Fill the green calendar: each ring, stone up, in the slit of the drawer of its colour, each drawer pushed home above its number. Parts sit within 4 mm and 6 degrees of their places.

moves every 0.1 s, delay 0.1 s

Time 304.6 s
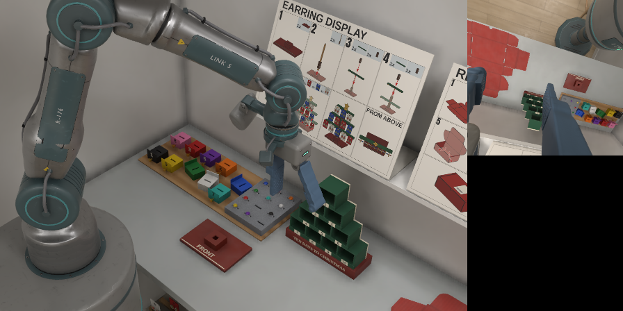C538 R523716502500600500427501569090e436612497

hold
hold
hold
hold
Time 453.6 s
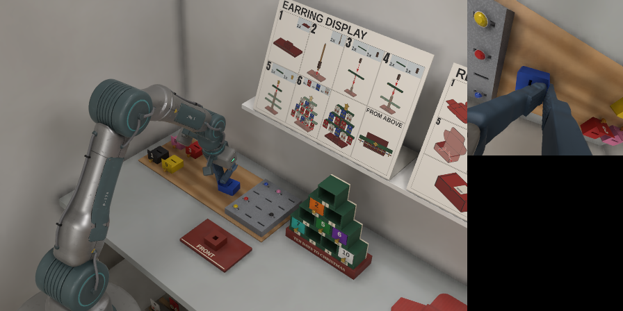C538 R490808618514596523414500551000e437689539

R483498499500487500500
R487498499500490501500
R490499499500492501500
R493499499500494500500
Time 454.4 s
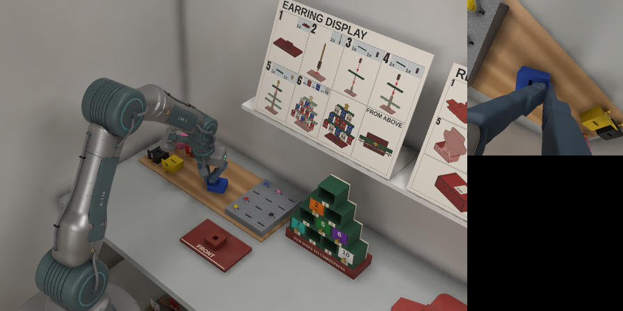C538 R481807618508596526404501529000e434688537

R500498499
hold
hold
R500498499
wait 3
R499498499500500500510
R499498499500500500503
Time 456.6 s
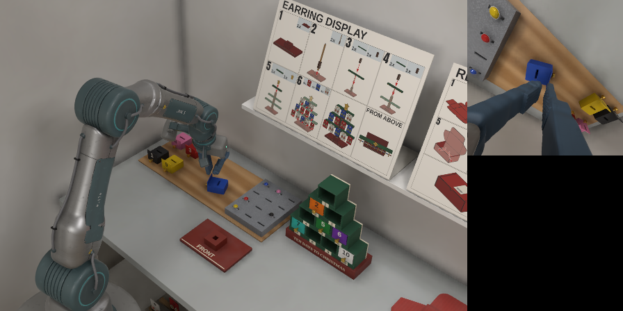C538 R484797617510596528406500534014e432685532

R555498488506518496500
R555498488506518496500
R552498490506517495500
R548501494505514495500
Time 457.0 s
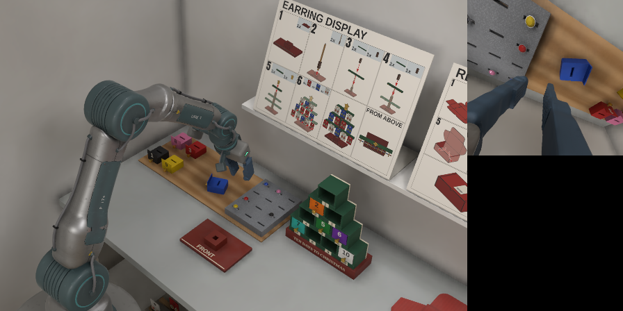C538 R504796613521592532417500556032e438686531

R538505500503510496500
R529508506502506498500
R517508508501503499500
R510506507
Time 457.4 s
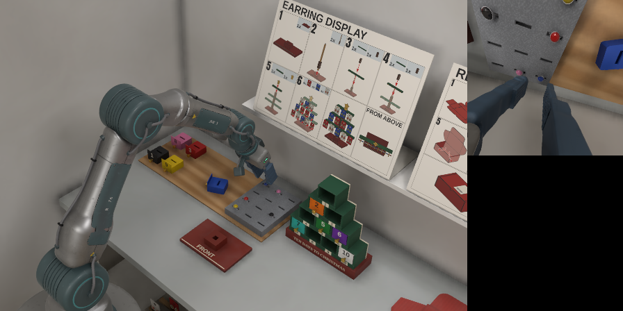C538 R521798613530590533426500568032e445690534

R504502504
hold
hold
hold
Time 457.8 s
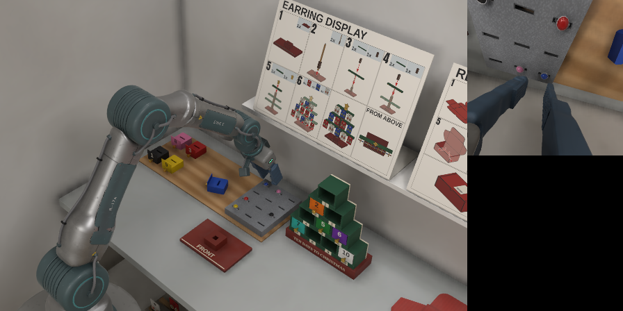C538 R523800615531589533427500568032e447692536

hold
hold
R499499500
hold
hold
R499499499
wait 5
R500505502
R501512504501500499500
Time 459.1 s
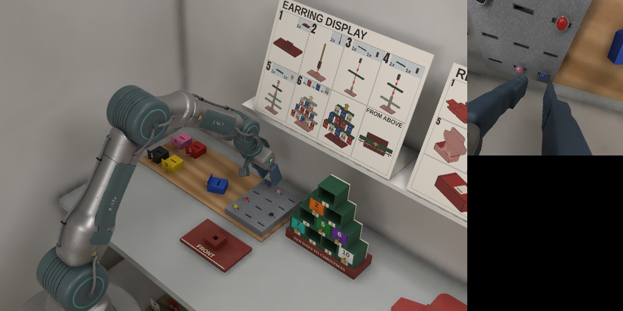C538 R523800615531589533427500568032e447692536

R501513503
R501509500500500499500
R502503497498501498500
R503500495496502496500
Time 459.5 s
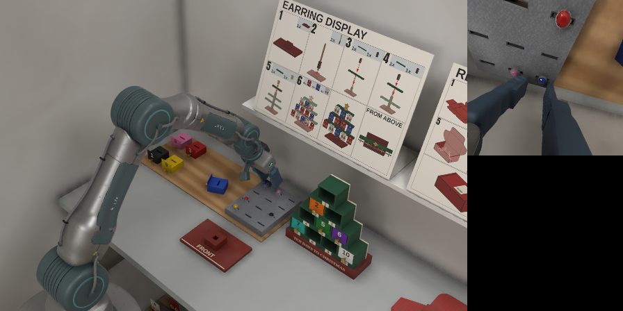C538 R524804617531589533427500568032e449694538

R504497495495504495500
R505496495495504495500
R507495493
R507494492
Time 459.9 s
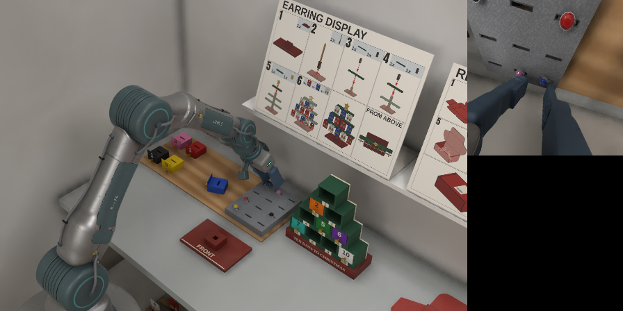C538 R526804615538589526430509571032e448694539

R506496492
R503498495
R501499498501499501500
R498498501502499502500
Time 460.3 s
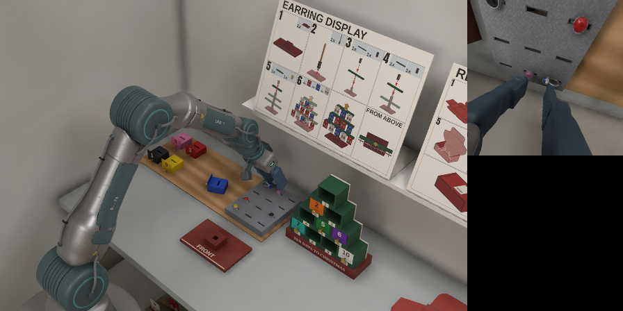C538 R528803613539589525431510572032e448694538

R495497503504498503500
R491496506505496505500
R488497506505496505500
R488498504505496505500
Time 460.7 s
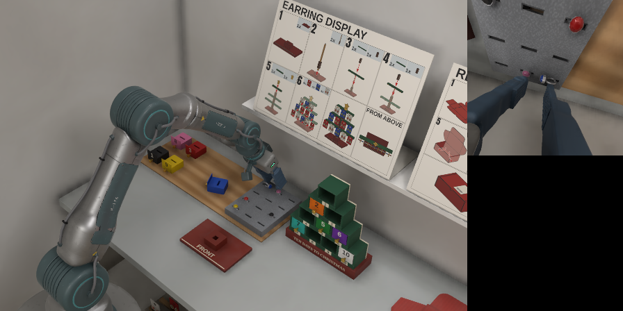C538 R526803614534589530428503569032e448693537

R491501501505497505500
R495503499505497505500
R498505499
R499505499
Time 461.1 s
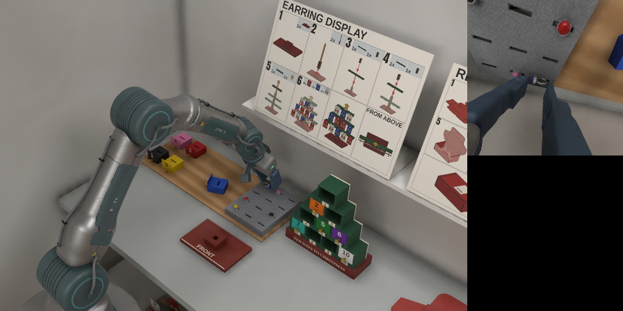C538 R523803615526589538425494566032e449693535

R499503499
R499501499
hold
hold
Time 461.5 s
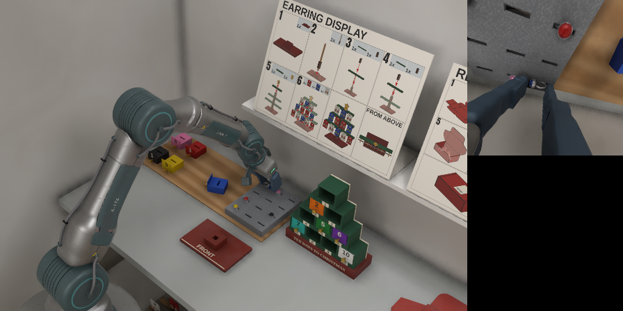C538 R523805615525589539425493565032e450693536

R499499499500500500492
hold
hold
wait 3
R499497499500500500496
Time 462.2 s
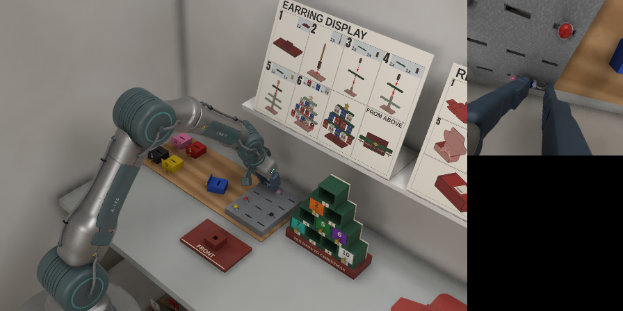C538 R523805615525589539425493565027e450693536

R498493498
R494485495
R488476489500502500500
R481474489498509502500
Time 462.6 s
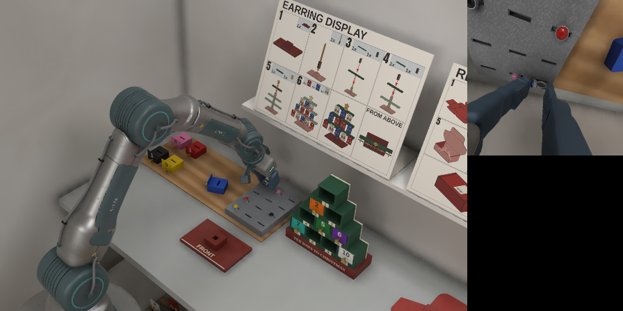C538 R521802614525589539425493565027e449692534

R475480493496518504500
R472488498494525505500
R472494502494530506500
R471497505494534507500
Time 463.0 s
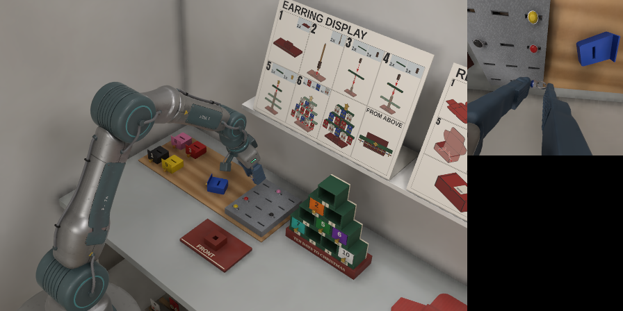C538 R512795611529592526445493583027e440687532

R470501506495536508500
R470501506496536508500
R472502506498533508500
R475503506499530508500
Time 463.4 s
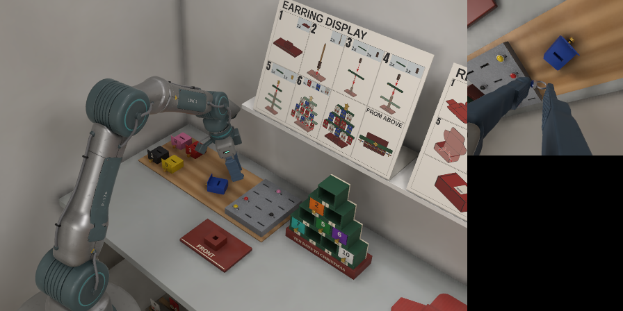C538 R500795614527596506493496600027e436689538

R479507504500524507500
R483510503500519505500
R489511501500511503500
R495510501500505502500
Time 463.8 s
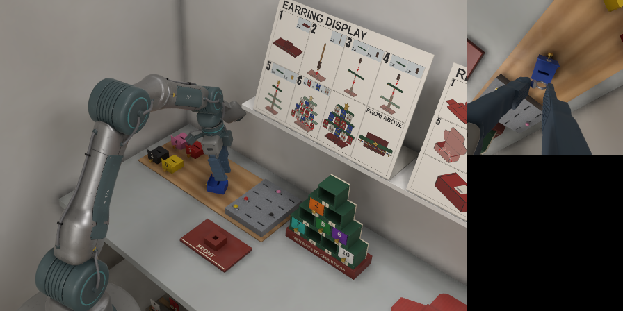C538 R492799616519598498525497597027e436691543

hold
R500501499
R500499499501500500500
hold
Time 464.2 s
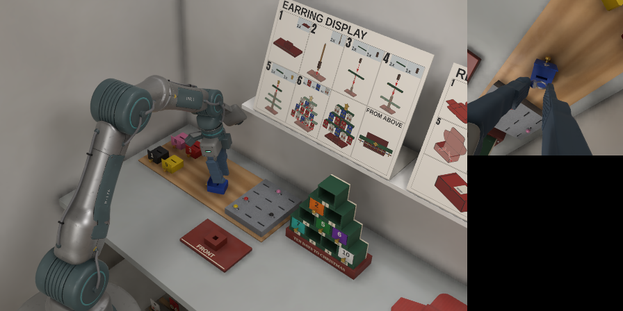C538 R491801616518598498527497596027e437693545

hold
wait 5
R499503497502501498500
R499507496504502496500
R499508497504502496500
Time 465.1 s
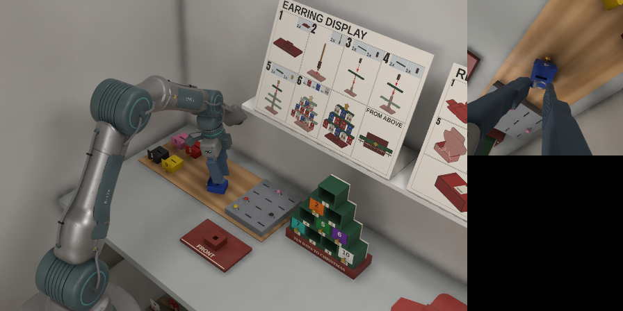C538 R491802616519598499527496596027e436692545

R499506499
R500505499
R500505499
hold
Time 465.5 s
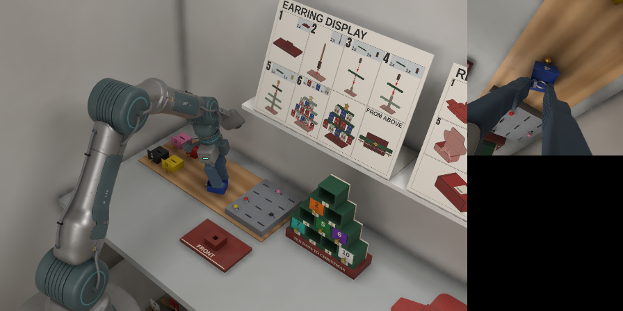C538 R491805615522597502529492595027e436692544

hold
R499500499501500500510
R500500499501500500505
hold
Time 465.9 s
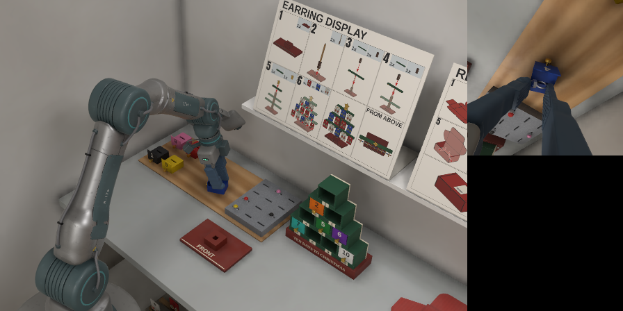C538 R491805615522598502529491595027e436692544

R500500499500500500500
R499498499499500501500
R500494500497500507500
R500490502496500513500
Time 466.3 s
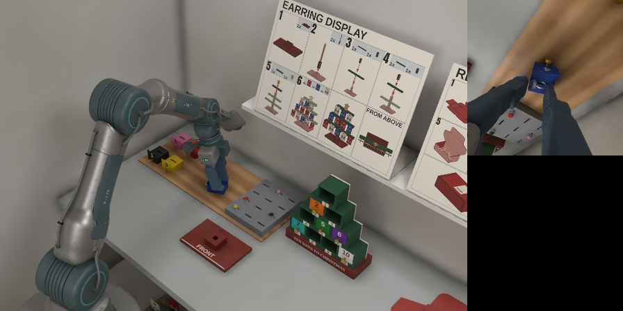C538 R491805615519598500529494596032e437693545

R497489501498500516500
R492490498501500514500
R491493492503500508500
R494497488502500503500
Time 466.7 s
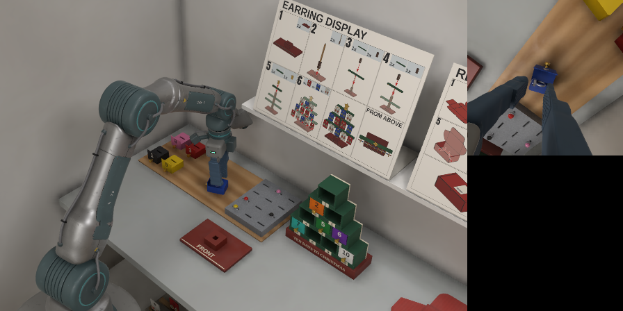C538 R489802615501600499529501596032e441695546

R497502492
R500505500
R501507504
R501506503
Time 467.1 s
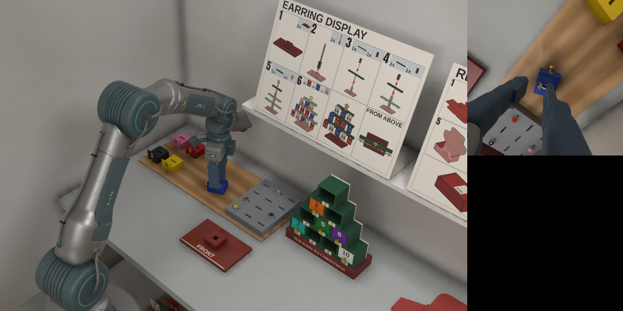C538 R489804614500600500529500596032e441694545

R500505502
R500504502
R500497501
R500489498
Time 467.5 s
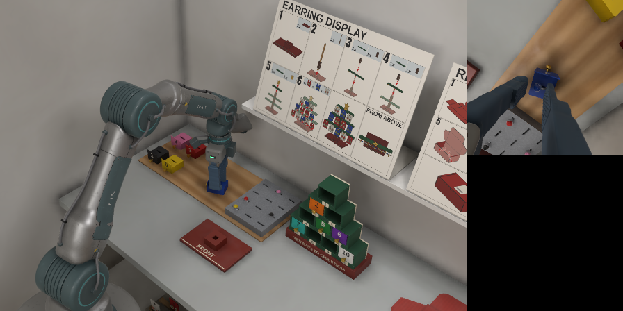C538 R489806615500600500529500596032e442695546

R497488490
R495494484
R496501489
R499506498
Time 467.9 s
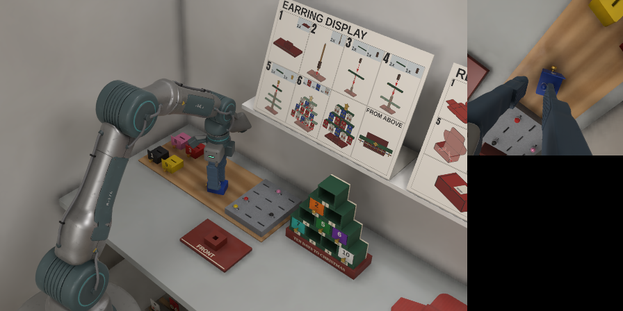C538 R488803611500600500529500596032e440693543

R502507506
R502507507
R501506505
R500505501
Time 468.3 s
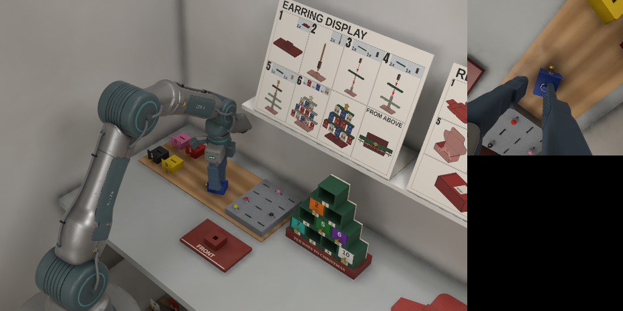C538 R489804613500600500529500596032e441694544

hold
hold
R500499498498500497518
R500494498497500493500
R500490500496500488500
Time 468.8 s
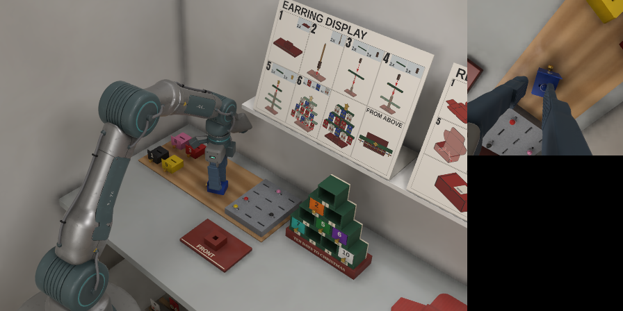C538 R489804614501600500529500596033e441694545

R498486503495500485500
R495489508495500484500
R493493511495500484500
R493496511496500485500
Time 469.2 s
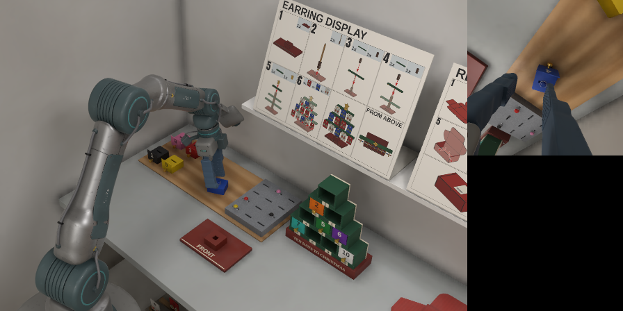C538 R488800615520598493530500596050e435692546

R493497511496500486500
R494498508496500489500
R495498507497500492500
R497498504498500494500
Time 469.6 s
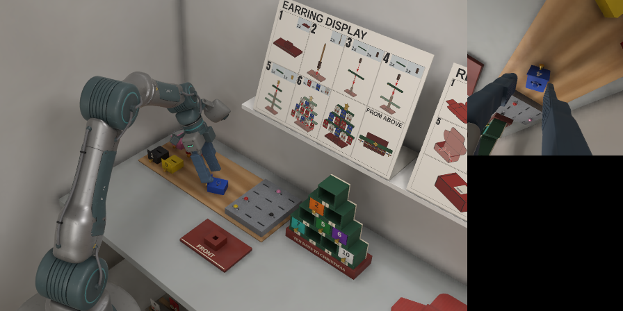C538 R485800620538592488530500595050e429694551

R498498502499500496500
hold
hold
R500499499
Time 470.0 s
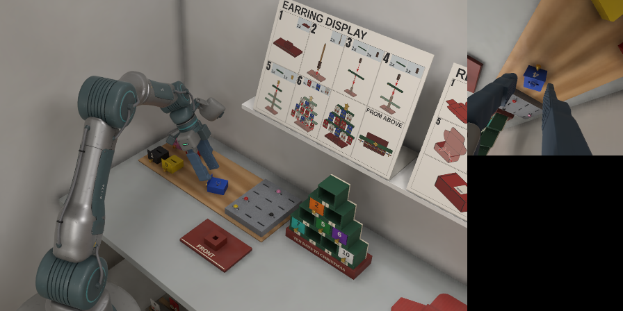C538 R484799622544589486530500595050e428695553

hold
hold
R500505498
R501511497500501500500
R501516497
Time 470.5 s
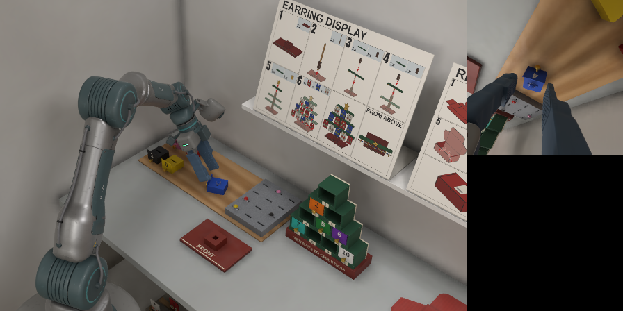C538 R484801621544589486530500595050e428695553

R501516499
R500515499
R499513498
R499508497
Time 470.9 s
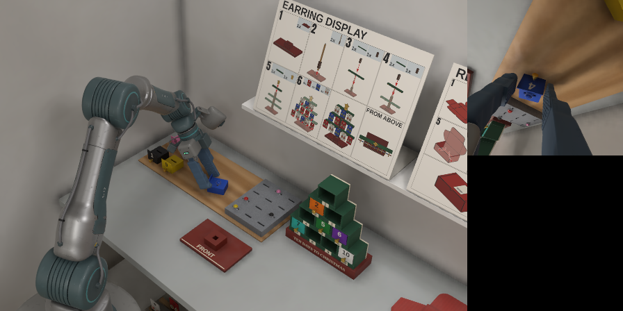C538 R484808621543589486531500595050e429698556

R499505498
hold
hold
hold
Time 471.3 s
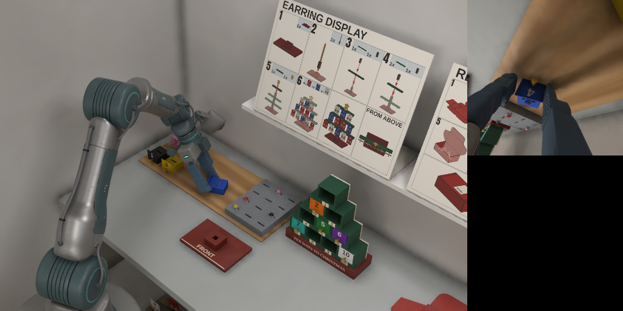C538 R484810621543589486531500595050e429698557

hold
hold
R501499498
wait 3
R500498499500500500491
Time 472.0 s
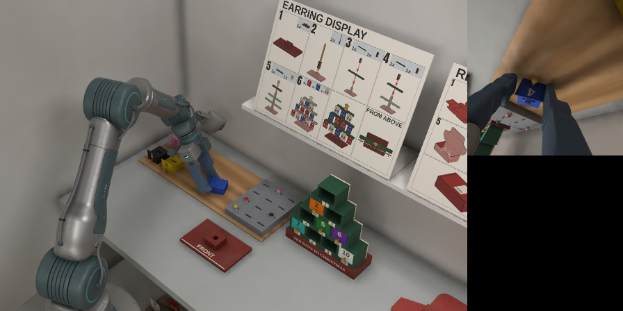C538 R484810621543589486531500595050e429698557

hold
hold
hold
R500496498
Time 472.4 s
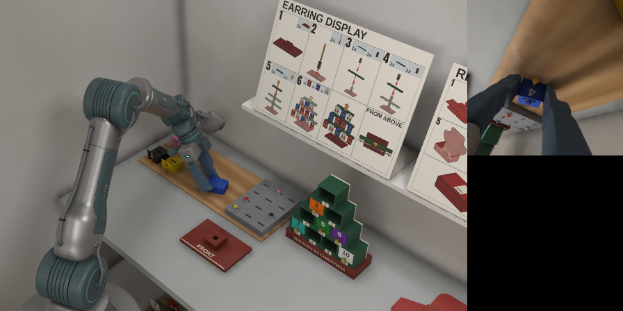C538 R484810621543589486531500595043e429698557

R500485499500500500496
R501471497
R505459491501497500500
R510456480500492500500
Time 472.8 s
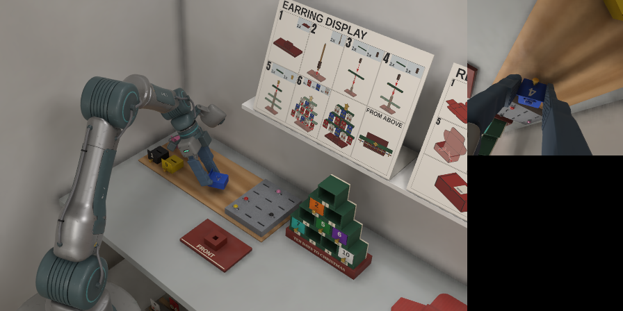C538 R485803620543589486530500595043e429696554

R517468466500486500500
R524484455500482500500
R527494449500480500500
R527495448500480500500
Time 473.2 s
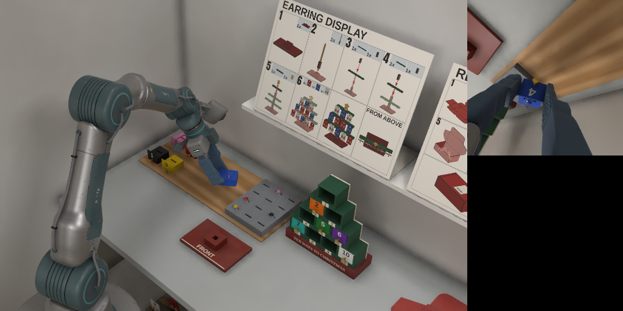C538 R493792606545589496510500600043e427686539

R526495449500480500500
R526495449500480500500
R526494450500480500500
R525494450500481500500
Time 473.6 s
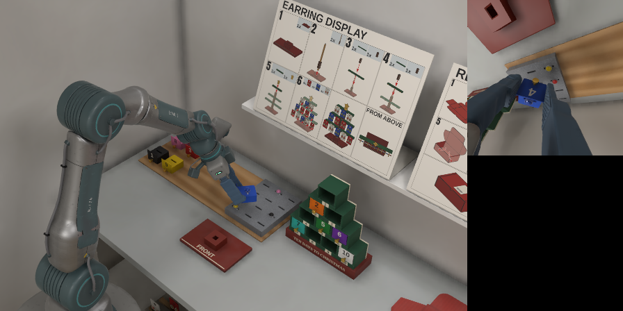C538 R504791586545589509480500598043e426680521

R524495452500481500500
R523495454499482499500
R522495457499483499500
R520495459499483499500
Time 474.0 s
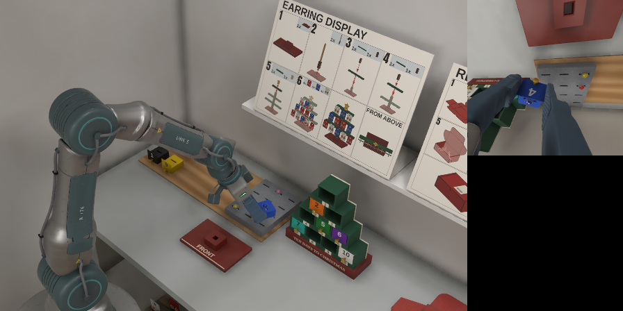C538 R514789567541589521456499590043e425677509

R520496460499483500500
R521496460499483500500
R524496465500483500500
R525497478500486499500
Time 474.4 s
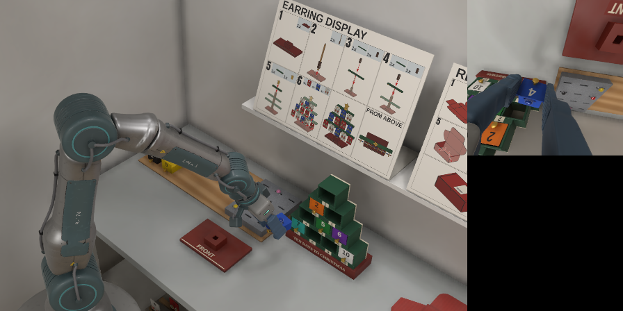C538 R523788550535589530436499577043e427677503

R525497493499491499500
R518498504499496499500
R510498507
R503498505
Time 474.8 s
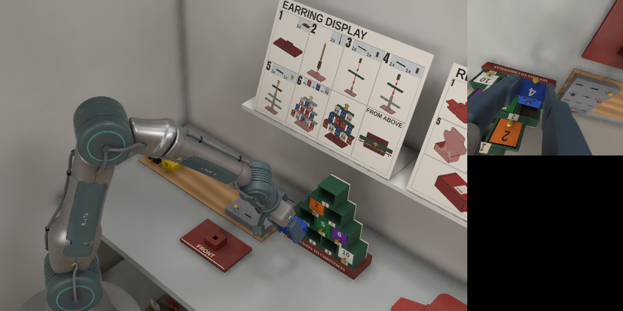C538 R532788548531589533428500569043e435678503

hold
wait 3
R498499500
R497499501
hold
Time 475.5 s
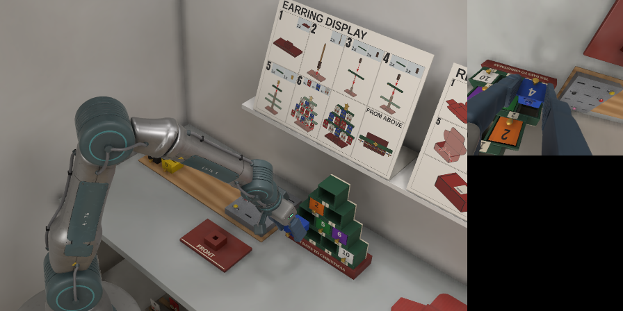C538 R533787549532589533428500569043e435679504

hold
hold
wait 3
R503499503499498501500
R507498506498497501500
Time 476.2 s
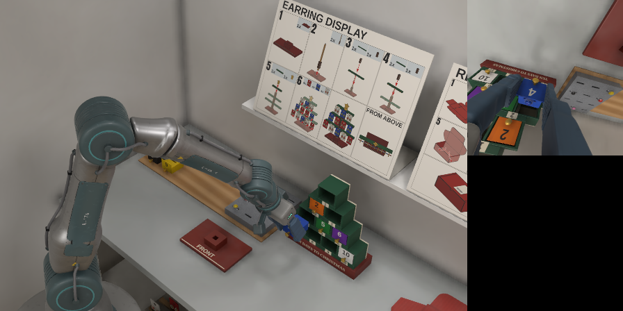C538 R532787549532589533428500569043e435679504

R509499510
R509499511
R510500512
R511500512
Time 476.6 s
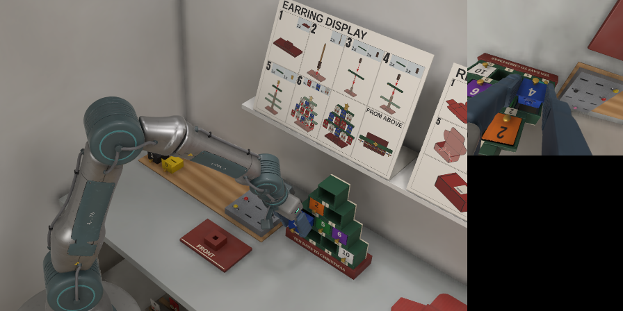C538 R537788553530590532426501567043e441681506

R510499511
R507500509
R504500505
hold
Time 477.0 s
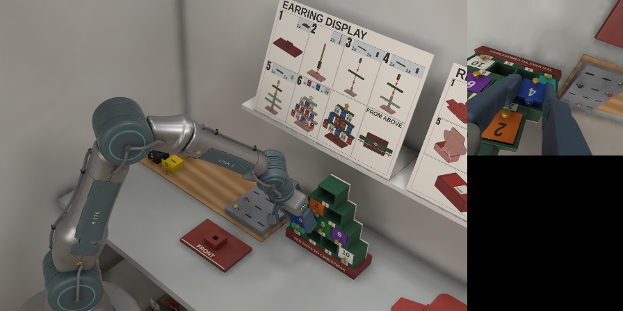C538 R540788557530590532426501567043e443682508

hold
hold
R499499500500499500510
R499499500500499500507
hold
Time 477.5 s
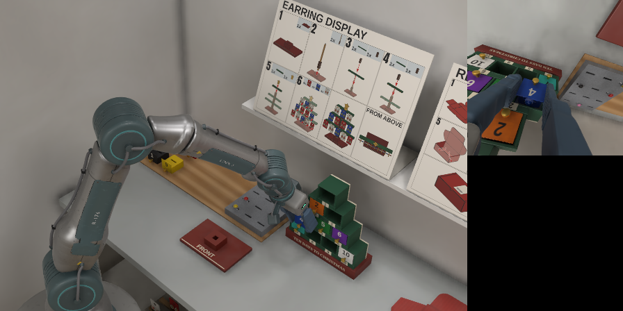C538 R540788557530590532426501567043e444682508

hold
R499499500
hold
R496499497501501500500
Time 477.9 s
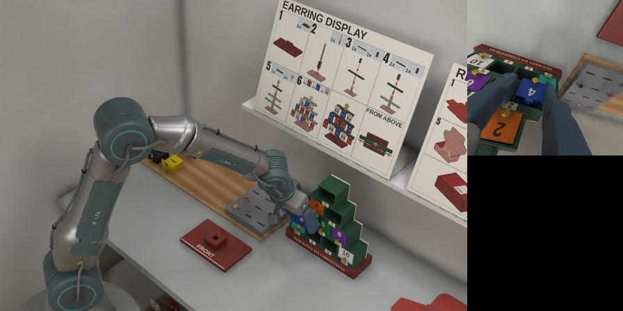C538 R540788557530590532425501567050e444682508

R490499493501502500500
R484499487501502499500
R482499481501501499500
R490500477
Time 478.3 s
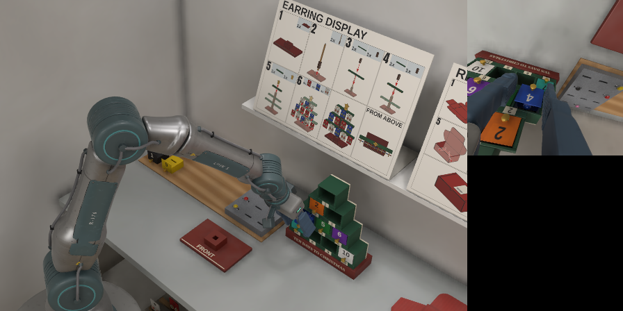C538 R536788552531589533427500568050e439680505

R504502478
R514503487
R516502499
R513499508
